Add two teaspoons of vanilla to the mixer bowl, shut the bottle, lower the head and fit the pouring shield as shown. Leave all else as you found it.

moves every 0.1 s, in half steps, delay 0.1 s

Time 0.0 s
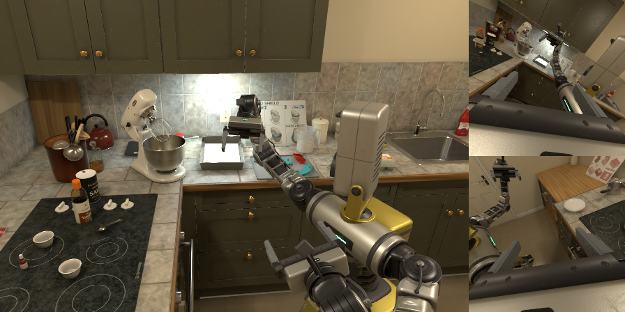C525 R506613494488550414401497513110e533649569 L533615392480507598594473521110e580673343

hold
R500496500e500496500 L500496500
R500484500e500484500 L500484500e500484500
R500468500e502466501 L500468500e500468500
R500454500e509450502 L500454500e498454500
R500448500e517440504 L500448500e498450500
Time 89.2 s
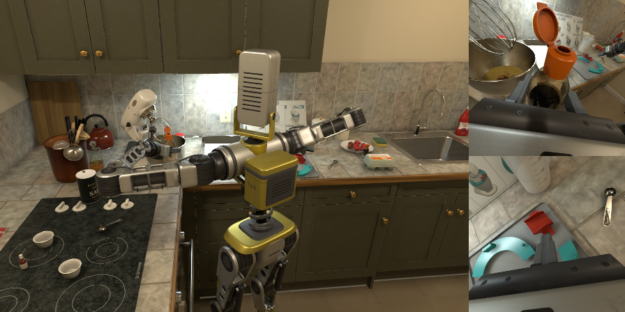C525 R595693674511576564596509473000e630615592 L431658601544534583588500453059e400636484

R384472507505464513500
R383472503505464513500
R383470501507464513500
R384470497507464513500
R385468494507464513500
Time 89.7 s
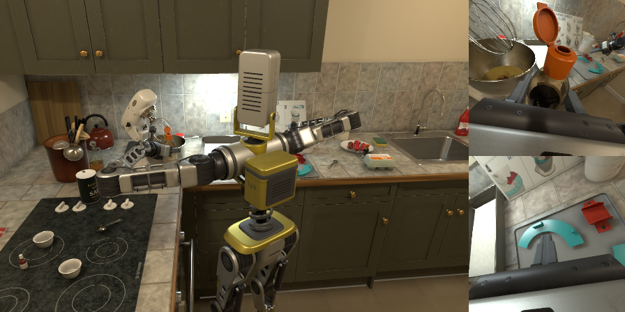C525 R563686676480572567598521507000e629621599 L431658601544534583588500453059e400636484

R384466491509464512500
R385466486509466512500
R388466481509466512500
R389464477509464512500
R390464473509464512500
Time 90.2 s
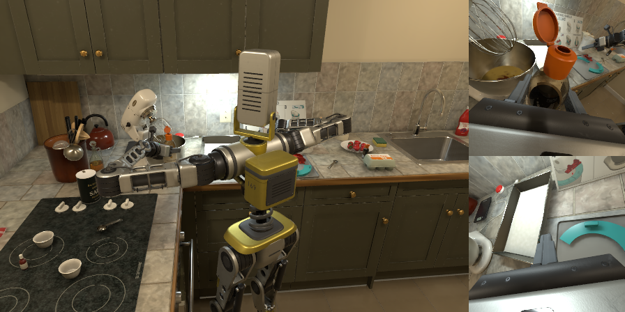C525 R532677673452563561587529540000e623630611 L431658601544534583588500453059e400636484

R391464470511464512500
R392462466511464512500
R393460461511466510500
R396460457513466509500
R399462454513466509500
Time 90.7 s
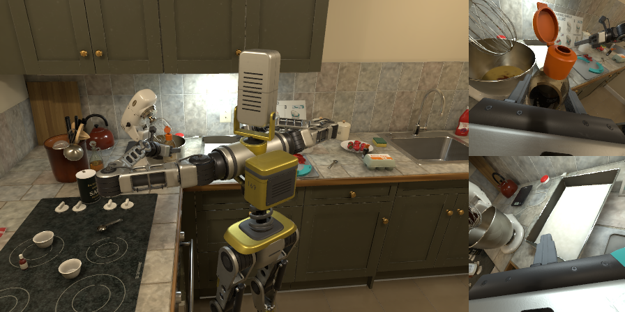C525 R502666665428552546566531569000e612641624 L431658601544534583588500453059e400636484

R402460449513466509500
R403460444513466509500e429520539
R406460441512466507500
R410460438512466507500
R413460434514468507500
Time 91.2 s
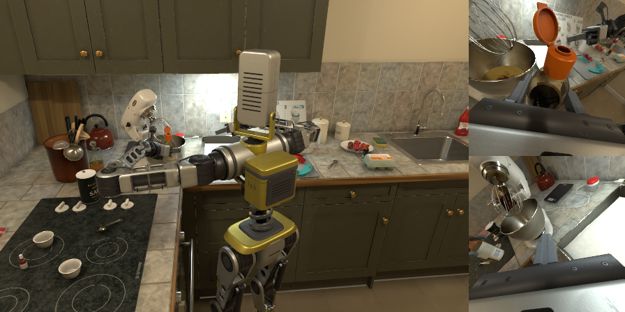C525 R472655649412541523535525590000e589649637 L431658601544534583588500453059e400636484

R414460431514468507500
R418460428514468505500e414492520
R419460426514470505500e413484516
R422460423514470505500
R426462420513470503500
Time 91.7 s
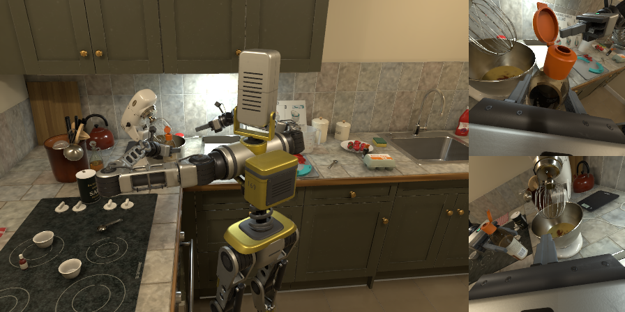C525 R451645632406535503508514599000e570649642 L431658601544534583588500453059e400636484

R430462419515472502500
R436464421515474502500
R451472438511480501500
R469480458507486502500
R486490479
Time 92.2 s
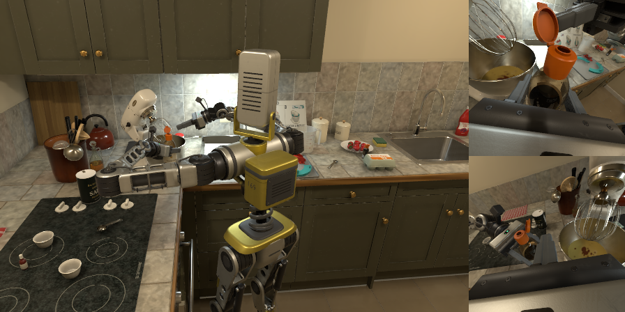C525 R432635612408535484483502599000e547643642 L431658601544534583588500453059e400636484

hold
R500500500500500500500
hold
R498500500
R487504497
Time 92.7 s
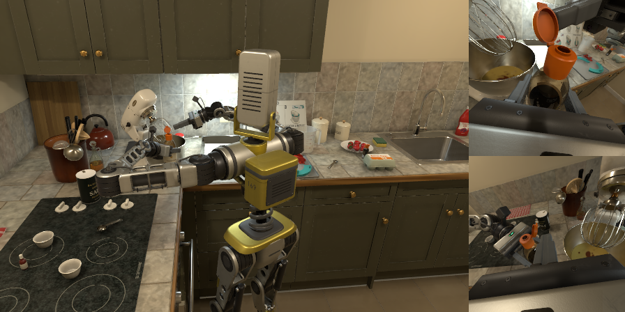C525 R431634609408534482480500598000e544643641 L431658601544534583588500453059e400636484

R471508493
R460512490
R458510490e464496489
R472498489498500500500e478490493
R491484488e489490497
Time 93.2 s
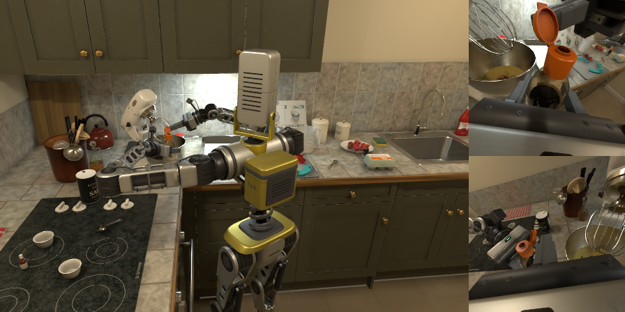C525 R423636607408534481480500598000e537643639 L431658601544534583588500453059e400636484

R502476485
R506478482
R507482480
R508486475
R510490473
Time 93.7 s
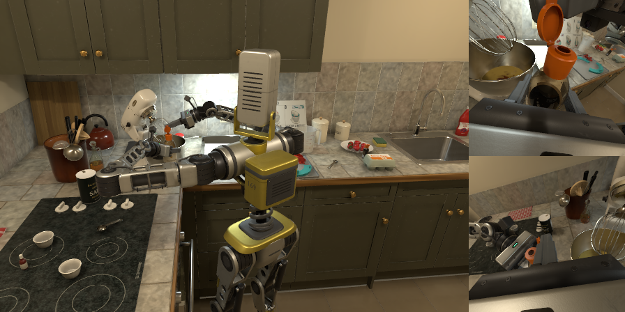C525 R422632603408534481480501598000e535640638 L431658601544534583588500453059e400636484

R511494472
R510500473
R510506473
R507512478
R506512484
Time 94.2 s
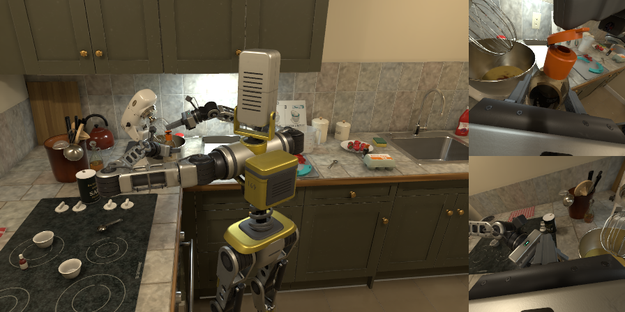C525 R425631596408534481480501598000e534640638 L431658601544534583588500453059e400636484

R505510488
R502508493
R501506498
R501506498
hold
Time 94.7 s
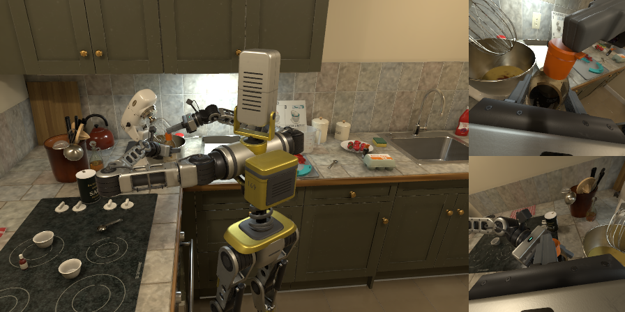C525 R426633593408534481480501598000e534641638 L431658601544534583588500453059e400636484

hold
hold
R502496501
R509486502502500500540
R529470507502500500540
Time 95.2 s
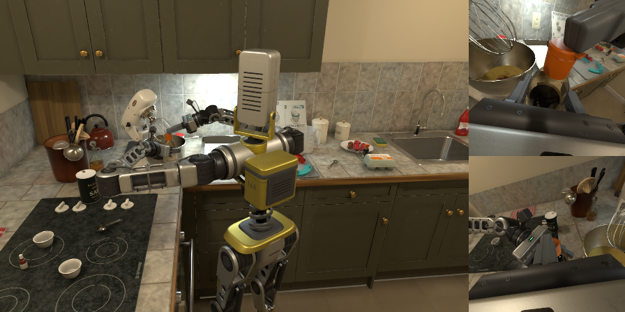C525 R426633593408534481480501598000e534641638 L431658601544534583588500453059e400636484

R548460510500500500540
R552462511500500500540
R541476508500500500540e534484512 L500500498
R522488505500498500540e520488507 L490500492500498500500e502494493
R506496500500498500530 L477502483500496500500
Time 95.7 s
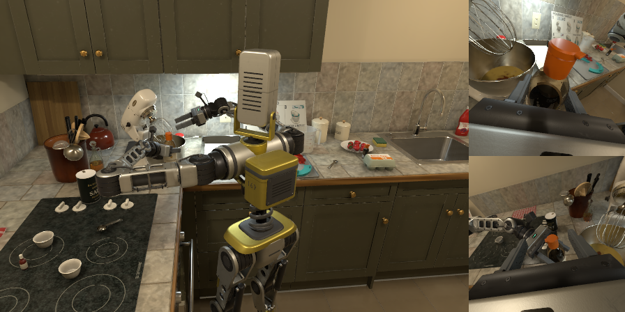C525 R436625595408534482480500598080e542637641 L431658601544534583588500453059e400636484

R500498500 L453506469500490500500
L430512452500482500500
L417512443502480500500
L414512439500480500500
L410512440500478500500
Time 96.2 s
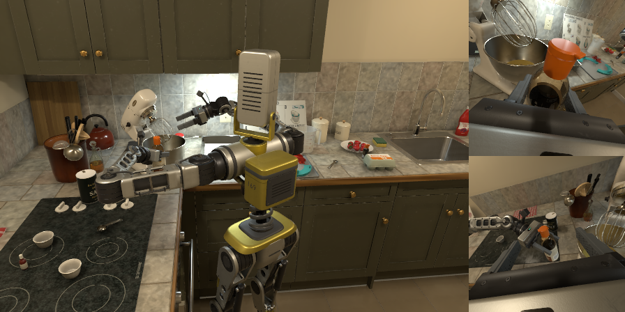C525 R437624595408534481480500598110e543636641 L414660590533534588594500466059e406636469

L410514440500478500500
L412514438500480500500
L410512438500478500500
L410514438500478500500
L412514438500478500500
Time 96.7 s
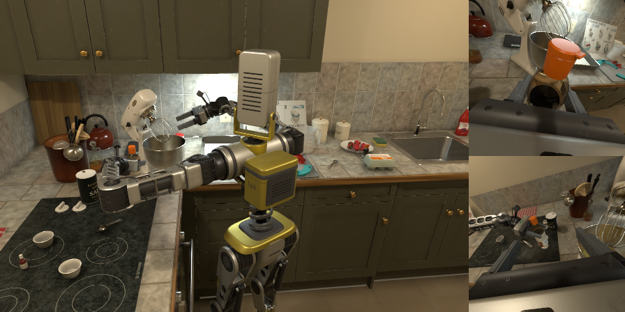C525 R437624595408534481480500598110e543636641 L391664575516534593599500483059e412634459

L412514438500478500500
L412512438500478500500
L410512438500478500500
L410514438500478500500e503506495
L412514438500478500500e500508498
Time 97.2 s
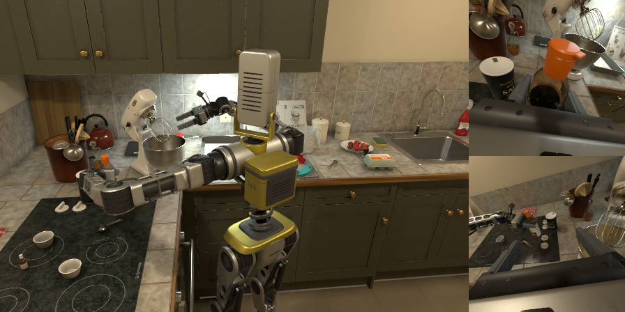C525 R437624595408534481480500598110e543636641 L367667559497534594600500504059e416633455

L414512439500480500500e496504501
L422516446500482500500e492502508
L435526455500484500500e488504511
L460540471500488500500
L482548488
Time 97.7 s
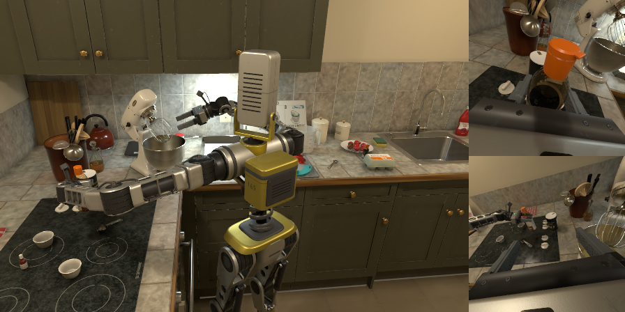C525 R437624595408534481480500598110e543636641 L345673544480533592598499521059e415635456

L495542497498498500500
L500530500
L502514500
hold
hold
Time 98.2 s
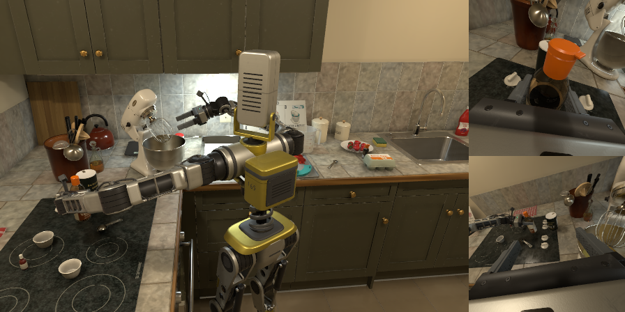C525 R437624595408534481480500598110e543636641 L342682542478534591597500524059e413636459

hold
L502502500
L502506500
L502510500
L502510500
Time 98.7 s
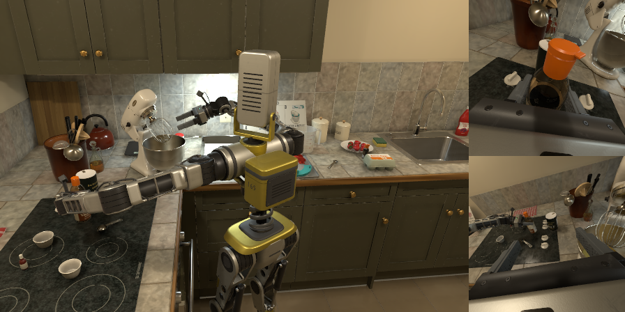C525 R437624595408534481480500598110e543636641 L342683542478534591597500524059e412636459

L502508500
L502506500
hold
L500502500500500500540
L500500500500500500540
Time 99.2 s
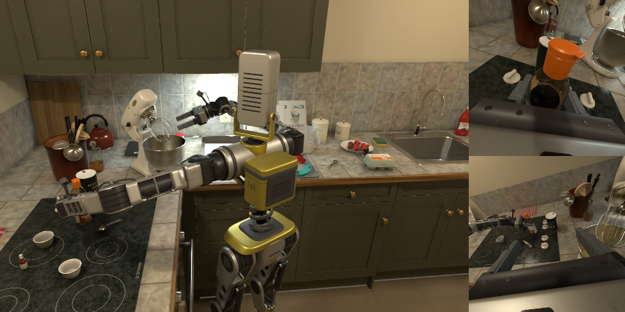C525 R437624595408534481480500598110e543636641 L343685542478534591597500524059e412636459

L500502500500500500533
hold
hold
hold
hold
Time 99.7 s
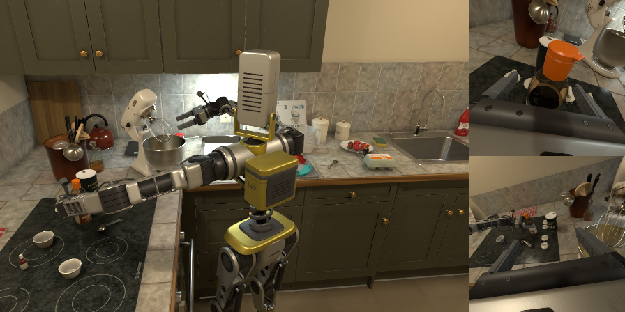C525 R437624595408534481480500598110e543636641 L343685542478534592597500524109e412636460

hold
R515502509500496498500 L503496489
R534506520499488494500 L508490475
R559512536498480490500 L513482453
R576518549499474488460 L517474436
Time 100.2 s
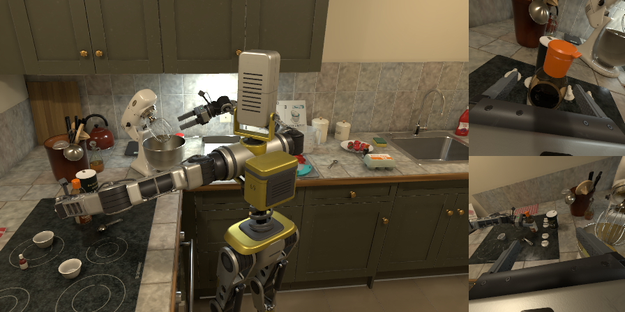C525 R441625597409536477476501597110e547637642 L343684539478534591597500524109e413636458

R584520553501468487460 L517462428502502500500e539492457
R588522554501466489460 L516450434506504499500e536496462
R588526554502468491487 L504430468511512495500e514500488
R589530556504468491500 L495410503517518496500
R587536556506468490500 L490400532520520497500
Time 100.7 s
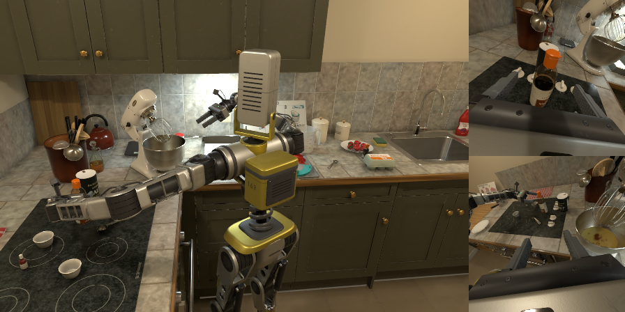C525 R463631611423544454451504587064e567644643 L347672524482530594598497520109e421634449

R587536556508468492500 L491398546520520497500
R587538556511468493500 L497400554516518500500
R585542559511468493500 L503404561514516505500
R585544557513468493500 L509410568508516508500
R585546557513470493500 L512418571505514511500
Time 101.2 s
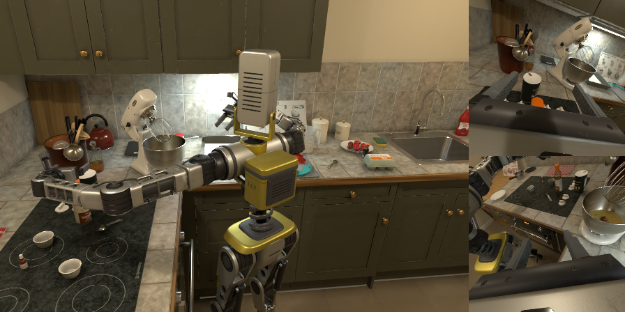C525 R487640626442553438428503570064e578648641 L346645536499515599600495502109e414634457

R585548559515470492500 L517424576502510514500
R583552559515470494500 L523430581500508516500
R581554560517472494500 L528436584496506517500
R581556558519472493500e522480496 L531442587493504520500
R581556558519472493500e524466498 L533448589491502523500
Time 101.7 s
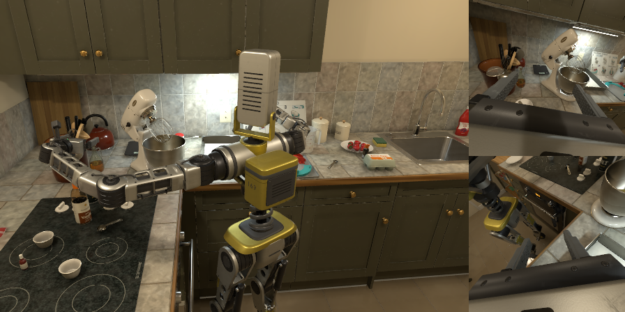C525 R512655643464565433411498546064e584646639 L352623559507516598599510491109e406633469

R581556560521472495500e520466499 L535454590489502521500
R579558560521474495500e522464496 L538460591485502522500
R578560561521474495500e516466498 L540464591484500525500
R575560559523476494500e512472499 L542468590484500527500
R575562559525476494500e512484497 L542470592482498525500
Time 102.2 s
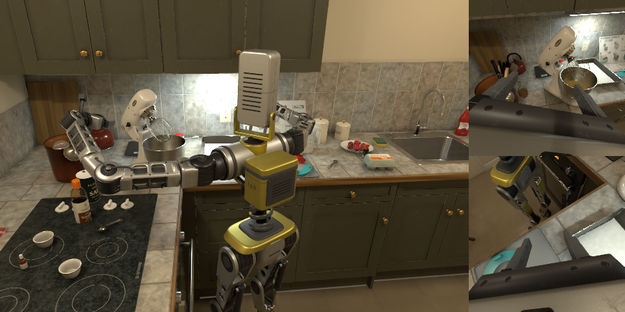C525 R531669657482577439403496524064e589639639 L361613582504528596595529487109e402629480

R573562560525476494500 L543474594480498526500e491452568
R568560557523478494500 L545478594478498526500
R552548542519482495500 L544480592476498527500
R534530528514488497500 L546482589474498527500
R516514514 L546484589474498527500
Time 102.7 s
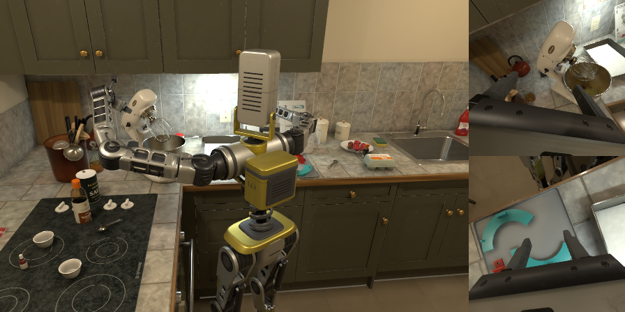C525 R550684672497588453400499503064e592638638 L373606607494546589585548481109e400616500

R505506505 L548486589474496527500
L548488589473496525500
L545490586473498523500
L537500579476498521500
L525508572482498517500
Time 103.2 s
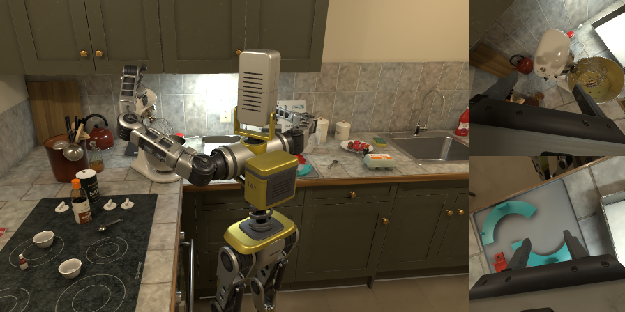C525 R552686674499590456400500501064e592638637 L387602633478565573571562467109e413600533

L507522558488498511500
L494534547495500505500
L487534536
L487530528
L491520521
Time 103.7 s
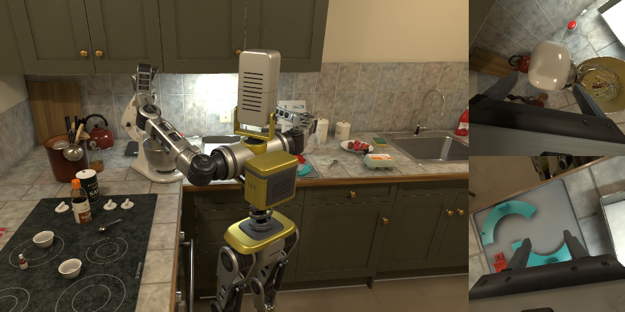C525 R552686674499590456400500501064e592638637 L388608646473568568567564462109e420601546

L495512514
hold
hold
hold
L503502497500500502500
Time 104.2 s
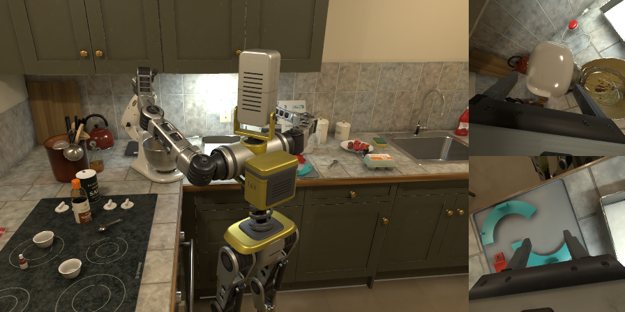C525 R552686674499590456400500501064e592638637 L387611649473568568567564463109e422603549

L511506495501500506500
L518510491502500508500
L524512490502502510500
L531514486505502513500e474492455
L537520482506502517500
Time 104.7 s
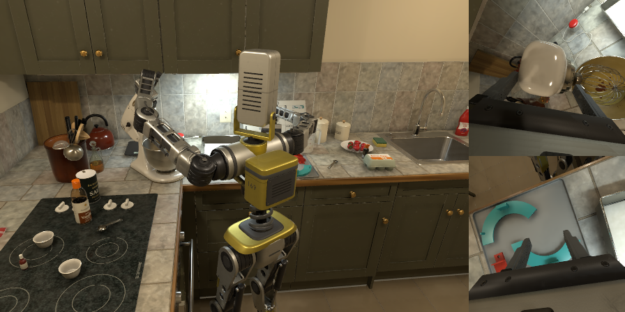C525 R552686674499590456400500501064e592638637 L390613648469565569563569463109e417603543

L542528479504504517500
L545536480502504516500
L541540483502504516500
L536542487502504516500
L532544490502504516500
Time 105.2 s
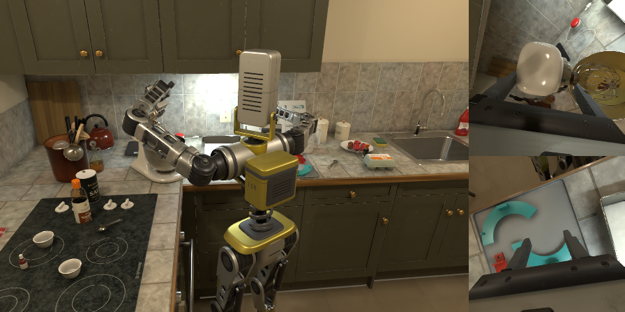C525 R552686673499590456400499501064e592638637 L401619642460553574549581468110e411601531

L532542488502502516500
L531534486504502517500
L520510489509500520500
L518510489509500518500
L516510492508500516500
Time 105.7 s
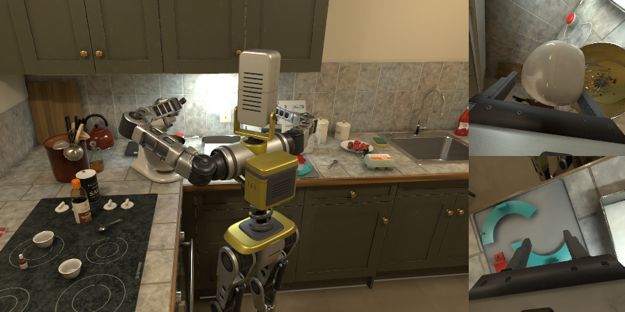C525 R552686674499590456400500501064e592638637 L410631638454546577534588468110e409603529

L511502493507500513500e500500502
L507498496507500511500e503496503
L505488497507498513500
L503484497507498513500
L503484497507500511500
